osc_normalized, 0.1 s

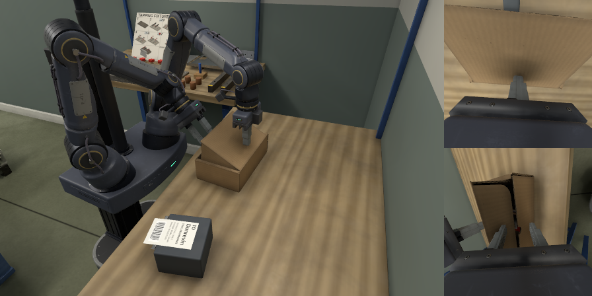R 356 48 938, 66 0 -75, -75 0 -66, 49. L 497 67 952, 1 0 -100, 0 100 0, 0. Base. Camera 809 -653 1471, -40 72 -57, 88 47 -3

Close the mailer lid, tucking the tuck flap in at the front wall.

[-0.006, 0.000, -0.012, 0.000, 0.000, 0.000, 0.09, -0.003, 0.000, 0.000, 0.000, 0.000, 0.000, 0.99, 0.000, 0.000, 0.000]
